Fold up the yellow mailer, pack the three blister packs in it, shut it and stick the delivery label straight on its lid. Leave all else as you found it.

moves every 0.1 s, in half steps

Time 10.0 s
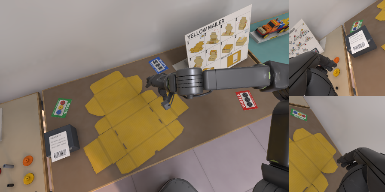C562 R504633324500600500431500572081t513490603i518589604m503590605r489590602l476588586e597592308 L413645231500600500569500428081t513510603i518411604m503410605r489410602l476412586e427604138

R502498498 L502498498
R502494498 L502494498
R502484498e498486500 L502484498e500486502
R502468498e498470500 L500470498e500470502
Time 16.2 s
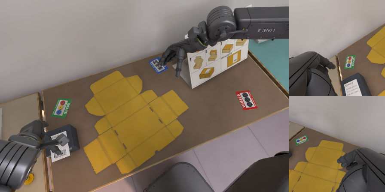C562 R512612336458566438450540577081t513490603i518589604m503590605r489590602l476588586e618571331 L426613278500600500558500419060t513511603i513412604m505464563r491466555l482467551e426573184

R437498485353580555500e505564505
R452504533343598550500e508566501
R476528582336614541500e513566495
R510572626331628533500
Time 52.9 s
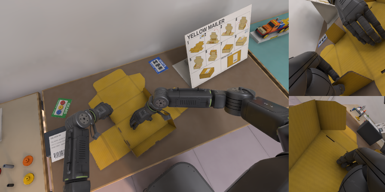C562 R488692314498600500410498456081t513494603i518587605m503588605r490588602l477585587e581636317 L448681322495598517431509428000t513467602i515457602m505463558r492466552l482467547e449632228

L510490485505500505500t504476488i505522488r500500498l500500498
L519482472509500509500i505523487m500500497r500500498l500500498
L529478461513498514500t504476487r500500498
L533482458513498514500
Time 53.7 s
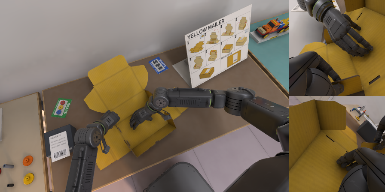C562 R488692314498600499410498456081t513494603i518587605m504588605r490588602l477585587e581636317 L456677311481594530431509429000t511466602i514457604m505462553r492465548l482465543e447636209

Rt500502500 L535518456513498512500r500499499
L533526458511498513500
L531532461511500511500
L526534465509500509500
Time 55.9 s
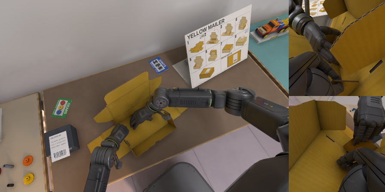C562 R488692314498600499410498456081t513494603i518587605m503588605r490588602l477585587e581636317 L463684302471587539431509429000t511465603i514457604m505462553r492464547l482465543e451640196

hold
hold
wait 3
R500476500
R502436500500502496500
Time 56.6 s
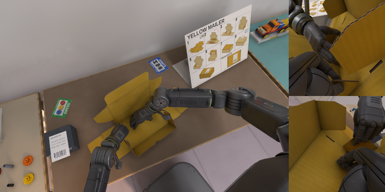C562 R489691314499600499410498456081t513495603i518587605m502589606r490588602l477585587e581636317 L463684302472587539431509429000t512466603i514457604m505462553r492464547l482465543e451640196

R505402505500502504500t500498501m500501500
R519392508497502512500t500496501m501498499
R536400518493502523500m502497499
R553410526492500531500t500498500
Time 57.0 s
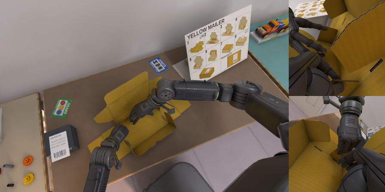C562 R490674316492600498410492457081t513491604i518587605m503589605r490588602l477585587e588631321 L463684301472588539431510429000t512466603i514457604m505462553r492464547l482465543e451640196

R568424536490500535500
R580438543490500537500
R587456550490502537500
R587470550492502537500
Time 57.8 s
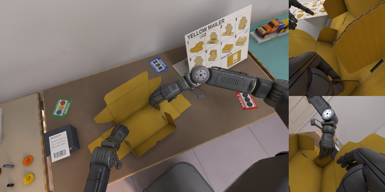C562 R510660327460591491418460460081t513491604i518587605m503588605r490588602l477585587e615626318 L463684301472588539431509429000t512466603i514457604m505462553r492464547l482465543e451640196

hold
hold
hold
Rt514507502i501506498m500503500 Lt510475486i506525485
Rt539532497i502514494m500512498r499507498l499503498
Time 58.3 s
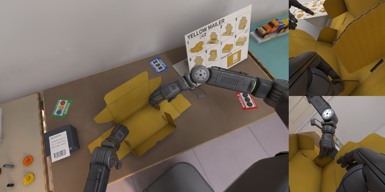C562 R510660327460591491418460460081t515492604i518588604m503588605r490588602l477585587e615626318 L463684301472588539431509429000t512466603i514457604m505462553r492464547l482465543e451640196

Rt550558483i503525485m500525493r498513495l496506496
Rt534575466i504527479m500533485r497526486l493512491
Rt500571460i503521481m500524487r497524485l491516487
Rt483547472m500514490l492514487
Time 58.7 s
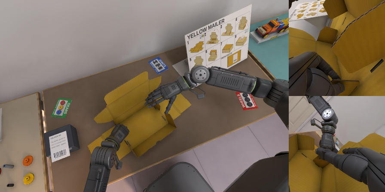C562 R510660327460591491418460460041t566565575i522615588m503621593r487612591l471594581e615626318 L463684301472588539431509429000t512466603i514457604m505462553r492464547l482465543e451640196

Ri501505494m500507493r499508493
Rt490507497m500505495r499505494
R505502495500500502500t495502500m500504496l499503497
R522518480497500510500
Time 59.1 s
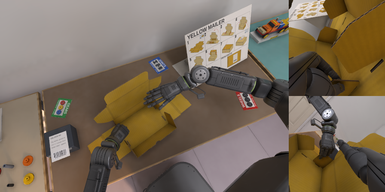C562 R510660327460591491418460460024t548587563i522618584m503628586r485620583l467602574e615627318 L463684301472588539431509429000t512466603i514457604m505462553r492464547l482465543e451640196

R545534463494502519500l500502497
R560548451493502525500
R563554447493502527500l500500499
R554566454493502525500r500500501l500500501e540532430
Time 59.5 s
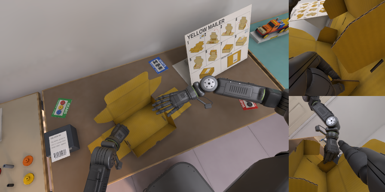C562 R519667320448584488424447463024t546587563i522618585m503629585r485621581l466604571e625630308 L464684301472588539430509429000t512466603i514457604m505462553r492464547l482465543e451640196

R540578464493502521500
R520588480496500514500
R506590497
R495572507l500500499
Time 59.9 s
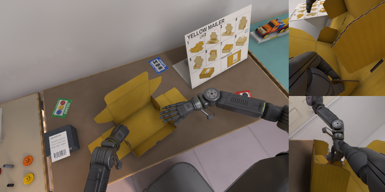C562 R524682316439578485429438465024t546587563i522618585m503629585r485621582l467603572e625638298 L463684301472588539431509429000t512466603i514457604m505462553r492464547l482465543e451640196

R488546515r500500499
R484520518496498498500l500500499
R481504522494496497500
R479500524493494495500i500502497
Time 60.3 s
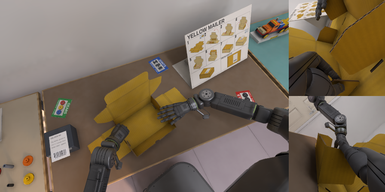C562 R521687319440578483430438465024t547587562i522619584m503629585r485621582l467603571e619641298 L463684301472588539430509429000t513466603i514457604m505462553r492464547l482465543e451640196

R477500526493494495500i500502497
R477502526493492495500i500503496r500500501
R479504526493492495500i500502497l500500501
R479508524491492495500
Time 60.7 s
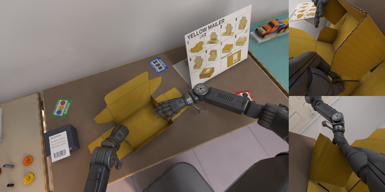C562 R517688323443578476430438465024t547588562i522619584m503629585r485622582l467603571e612642303 L463684301472588539430509429000t513466603i514457604m505462553r492464547l482465543e451640196

R479512524491492493500
R477516522489490493500
R477518522489488493500r500500499
R480520520487488492500
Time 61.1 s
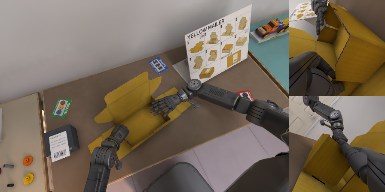C562 R514690327447578467430438465023t547588561i522618584m503629585r485621582l467603572e602642307 L463684301472588539431509429000t513466603i514457604m505462553r492464547l482465543e451640196

R482520518489490493500t499499502
Rl499501499
R493512505496498496500
R498512502t498499503 Lt511475487i506526484
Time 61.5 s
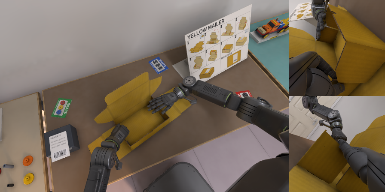C562 R512691329450578461430438464024t548587561i522618584m503629585r485621581l468607567e595642310 L463684301472587539430509429000t512466603i514457604m505462553r492464547l482465543e451640196

Rr500500501l497496504
Rl497495505 L500502500
Rt498499504l497495506 Lt508480491i504520489
Rl496496504 Lt503493497i501507497
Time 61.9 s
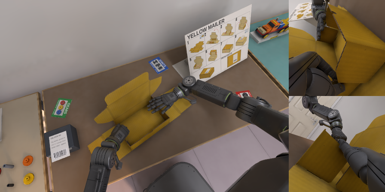C562 R511691330450578461430438465024t548587561i522618584m503629585r485622582l468605569e594642310 L464684301472587539430509429000t513466603i514457604m505462553r492464547l482465543e451640196

Rt497499504 Lt500500499i500499500
R498512498498500496500l497495505 Lt500501500i500499500
Rr500500499l498494506 Lt501502500i500498500
Rt497499504l498494507 Lt501502500i500498500
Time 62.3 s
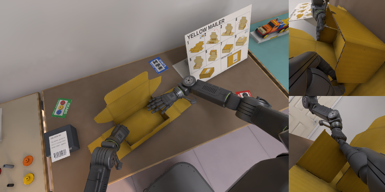C562 R511691330450578461430438464024t548587562i522618584m503629585r485621582l466604570e594642310 L464684301472588539431509429000t512469603i514455605m505462553r492464547l482465543e451640196

Lt501504500i499495500m500500501r500501501l500500501
R500512498t497499504l498494506 Lt500505501i499494501m500499503r500502503l501502502
Rt497499504l498495505 Li499494501m500501506r500501505l500502504
Rl499495505 Lt500503501m500503505r500501504l500501503
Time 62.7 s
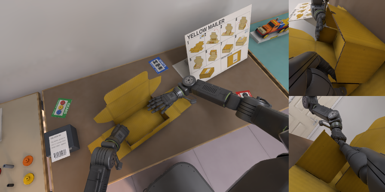C562 R511691330450578461431438464024t547587563i522618584m503629585r485621581l466602572e594642310 L464684301472588539431509429005t513473604i513449605m505462556r492466550l482467545e451640196

Rr500500501l499495505 L500492500t500503500i499496500m500501505l500500502
Rt499499503 L500456496t500508500i500492500m500500504r500500502l500499503
Rt498498503 L497416488496502496500t500513500i500487500r500500502
Rl499495505 L479402471490506485500t500517500i500483500
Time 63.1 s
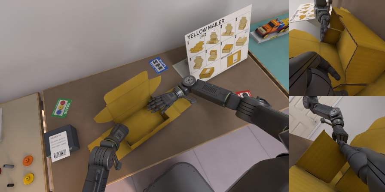C562 R511691330450578461431438464024t545587563i522619584m503629585r485622582l466602572e594642310 L463677300472588539431509429015t513480604i513441605m505463561r492466553l482466548e449639195

Rt499498503 L459418453483510474500t500517500i500484500r500500502l500500501
Rt499498503 L435454438478512465500i500489500
Rt500499502l499495505 L422488430476514463500l501501501
Rr500500499 L417522434474514461500
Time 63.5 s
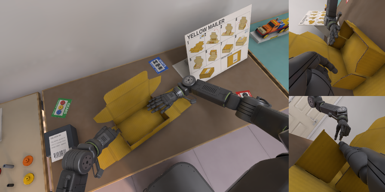C562 R511691330450578461431438464024t544587564i522619584m503629585r485621582l466602572e594642310 L455668290491595529428514432039t512496604i513425606m505463562r492466555l482467549e440628190

L420548440476512463500
Rl500496505 L429574453480510467500
Rt500499501 L441588467485508474500
L464568482490506485500
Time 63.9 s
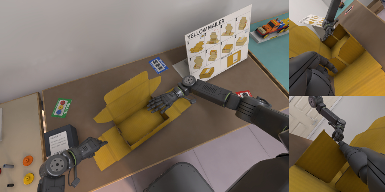C562 R511691330450578462430438464024t545587563i522619584m503629585r485621581l467604571e594642310 L442679281513598517427521435041t513497604i513425605m505463562r492466555l483467550e440628192

Ri500500499l498496505
Rt501499501
Rt502499501 L502500500
Rt503499501i500501499l497495506
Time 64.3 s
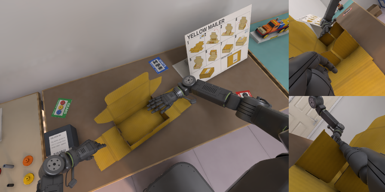C562 R511691330450578462431438464023t545587563i522617586m503629585r485621581l467605569e594642310 L440683279516598514426521436041t513497604i513425605m505463562r492466555l483467550e440629194

Rt502499501i501504495l497494506
Ri501503496
Rt502499500
Ri500502497l497493507 L502500502
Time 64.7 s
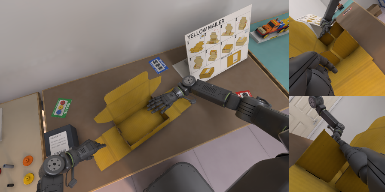C562 R511691330450578462430438464023t546588562i522618585m503629585r485621581l467604570e594642310 L440683280515598514427521436041t513497604i513425606m505463562r492466555l483467550e440629194

Rt502498501
hold
Rt502498501
Rt505497501
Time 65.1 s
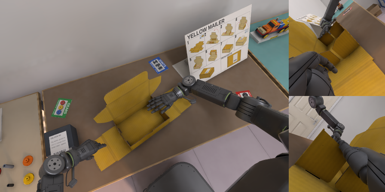C562 R511691330450578462430438464024t546587561i522618585m503629585r485621581l466603571e594642310 L440683280515598514427521436041t513497604i513425605m505463562r492466555l483467550e440629194

Rl498493507
Rt499499503 Li500499500m500500501
Lt500503501i501496500m499499510r499500503l500500501
Rt496500503 Lt500508501i503491500m498490528r499498523l501502512
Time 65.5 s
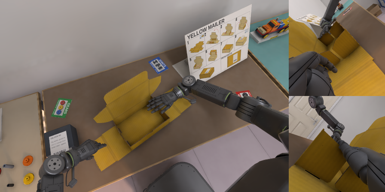C562 R511691330450578462430438464024t545587562i522618584m503629585r485621581l466603571e594642310 L440683280515598514427521436043t512499605i513422606m505464567r492466557l482467551e440629194

Rt500499502 Lt500511500i504491500m498467540r497477543l499492532
Rt499499502 Lt500510498i504491498m499450532r497456544l495467539
Rt499499502 Lm500462517r498449526l493445524
Rl499494507 Li501497499m500478503r500467507l494452506
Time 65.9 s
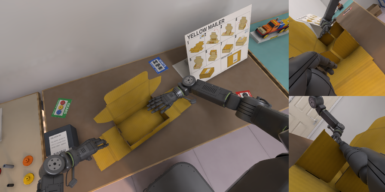C562 R511691330450578462431438464024t544588563i522618584m503629585r485621581l466603571e594642310 L440683280515598514426521436081t513510603i517414605m504418606r489423604l477429591e440629194

Lm500489500r501484499l499477497
Lr501491498l500493497
Rl498493507 Ll500496498
Lr500496499
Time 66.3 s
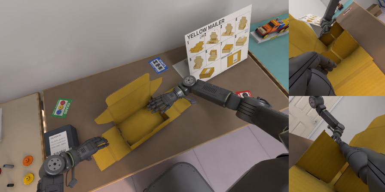C562 R511690330450578462431438463024t543587563i522618584m503629585r485621581l468604571e595642310 L441683280515598514426521436081t512510603i518412605m503410606r490411602l476413587e440629194

Rt500500501l497493507
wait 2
Rt499500500l496494506
Rt498500500l495494505
Rl495494505
Rt498500500l495494505
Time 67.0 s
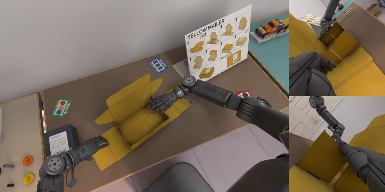C562 R511690330450578463431438463023t542588562i522619584m503629585r485621581l467603572e595642310 L441683279515598514426521436081t512510603i518412605m503410606r490410602l476412586e440629194

Rl495494505
Rl495494505
Rt500500501l495494505
Ri500500499l495494504
Rl495494504
Rt499500501l496494504
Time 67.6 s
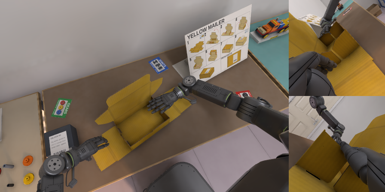C562 R511690330449578463431438463022t542589562i522617586m503629585r485621581l466603572e595642310 L441683279515598514426521436081t512510603i518412605m503410606r490410602l476412586e440629194

Ri500500499l496495503
Ri500503496l496496502
Rl496496502
Rl496497501
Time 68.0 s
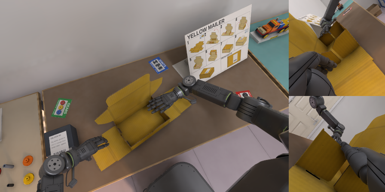C562 R511691330450578463431438463021t540589562i522617585m503629585r485621581l466604571e595642310 L440683280515598514426521436081t512510603i518412605m503410606r490410602l476412586e440629194

Rl496496501
Ri501503496l496497500
Rt501499501l497497500
Rt502498501l498497502
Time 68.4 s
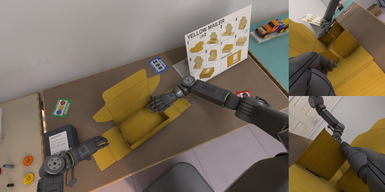C562 R511691330451578461430438464021t540590562i522618585m503629585r485622581l463604568e594642310 L440683280515598514427521435081t512510603i518412605m503410606r490410602l476412586e440629194

Rt503498501r500499501
Rr500499501l499497504
Rt503499502l499497505
Rt502499502r500500501l500497505
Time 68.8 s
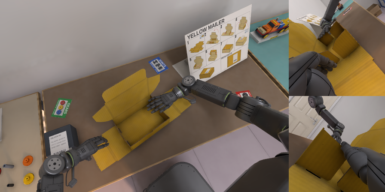C562 R511691330451578461430438464022t541589562i522618584m503629585r485621582l463604568e594642310 L440683280515598514427521435081t512510603i518412605m503410606r490410602l476412586e440629194

Rt501499502 Lt500496501i500501500m500501499r500501500l500501501
Rl501495506 L494504497502494496500t500488502i500507501m500507500r500507500l501505503
Rt501498502l501495506 L485514492507484493500t500483502i500512501m500512500r500512500l501509504
Rl501495506 L475522487511478489500m500512500r500512500l501509504
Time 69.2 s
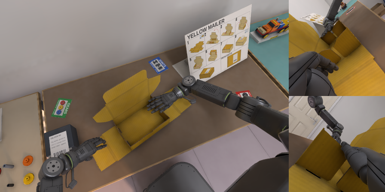C562 R511691330451578461430438464022t540589562i522618584m503629585r486622582l464604569e594642310 L439685279517597517431525432065t512498605i517422607m503419605r490419602l477418589e441630193

Rt502498502r499500500l502495506 L472526483511476489500t500491500m500512500r500512500l500508503
L479524488509480491500t500499500i500505499m500505500r500505500l500507502
Rl501495506 L493522495t500498499i500502499m500505500r500505500
Rt502499502 L504516502i500503500m500503500
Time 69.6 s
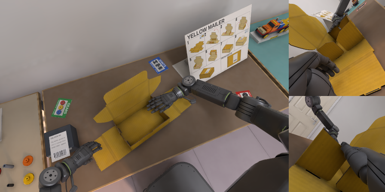C562 R511691330451578461430438464022t540589562i522618584m503629585r485622582l467603571e594642310 L436689277520595524440532427053t512493605i517428605m503427605r490427602l477426591e443632190

Rl500498503 L507508505t500500499i500499500m500501500
Rt501499502l500497504 L511502507t501491500i500505500m500504500
Rt501498502 L513500510t500499500i500499500m500501500
Rt502498501l499496505 L517500512t500501500i500502500
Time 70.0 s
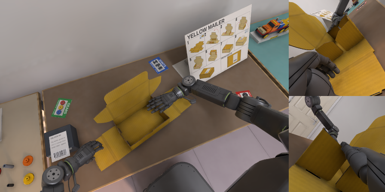C562 R511691330451578461430438464022t540589563i522619584m503629585r485622582l468604570e594642310 L437689279520595524440531427048t513490604i517429606m503430605r490429602l477427591e444633190

Rt504497501l498495506 L519500512
Rl498494507 L517498510502500500500
Rt504498502r501500500 L511494507
Rt505498502l498493507 L506488503502502496500t502495501
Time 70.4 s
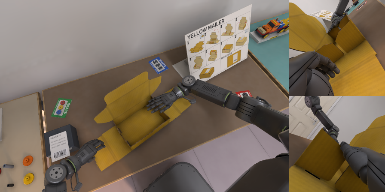C562 R511691330450578462430438464023t541588562i522619584m503629585r485622582l467604571e594642310 L439689280519595525439531427056t511498604i517430606m503429605r490429602l477427591e444633190

Rt504498502l498493507 L504482502504502496500t503493501
Rt501499502l497493507 L504474502507502495500t503492501
Rt500499502 L506470503507502493500t503490501
Ri500500499 L510466503507502493500t503489500
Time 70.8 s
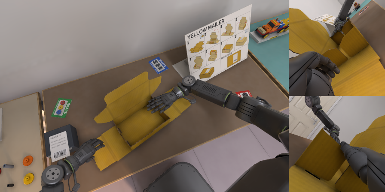C562 R511691330450578462430438464023t541589562i522619584m503629585r486622582l467603572e594642310 L439684280523593528440536429056t511498604i517430606m503429605r490429602l477427591e444633190

L511464505509502493500t504488500
Rl498494506 L515466508509502493500t504486500
Ri500500499 L517466510509502491500t505485500
Ri500504496 L521470512509502491500t505484500
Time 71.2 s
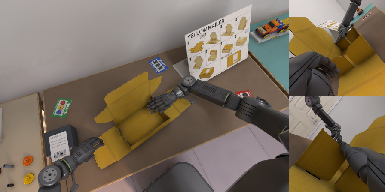C562 R511691330450578462430438464021t541589562i522616587m503629585r486622582l466603572e594642310 L441678281526591532440541431056t511498604i517430606m503429605r490429602l477427591e444632188

L522472515509502491500t505483500
L524474517509502491500t505482499
L526478517509502491500t505481499
Ri500500499 L522486515t505481499
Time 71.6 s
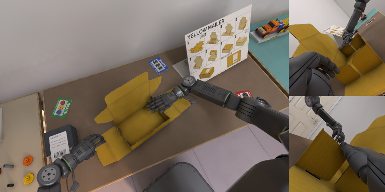C562 R511691330450578462430438464023t540589563i522620583m503629585r486622582l466603572e594642310 L444672283530588536441547434051t512493604i517430606m503429605r490429602l477427591e444632188

L517496512t505483499
L505492505
Ri500500499 L494480497
Ri500500499l498495506 L474498481500500498500t500504501
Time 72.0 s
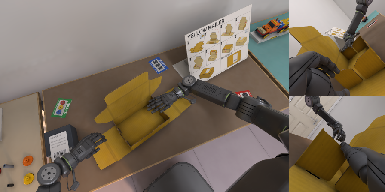C562 R511691330450578462431438464022t540589563i522617586m503629585r486622582l466603572e594642310 L444670283531588536441548435036t517478603i517430606m503429605r490429602l477427591e444632188

Ri501503496 L454536466498500502500t497511501
L448580462496500504500t496513501e505508511
Rt501499501 L453604468493500505500e509516525
Ri500503496l498492508 L470588480
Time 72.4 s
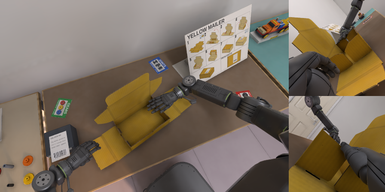C562 R511691330450578462431438464022t540589563i523618585m503629585r486622582l466604571e595642310 L436684277530589534441546434049t513491604i517430606m503429605r490429602l477427591e444633189

L485550490
Rl498492508
Rl498494506 L500502500
Rl498495505
Rl498495505 Lt500498500m500501500r500501500l500502500
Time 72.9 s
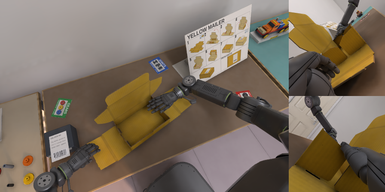C562 R511691330450578462431438464022t540589562i522618585m503629585r486622582l467603572e594642310 L435688276529589534440545433049t513491604i517430606m503429605r490429602l477427591e445635191

L507500507t500497500i500501500r500503500l500503500
Rl497495505 L516502514500502502500t500488499i500505499m500503499l500503500
L526504519500504502500t500499500i500503500m500502500
Rl497495505 L530504520500506500500t500492499i500504500m500503500r500503500l500503500
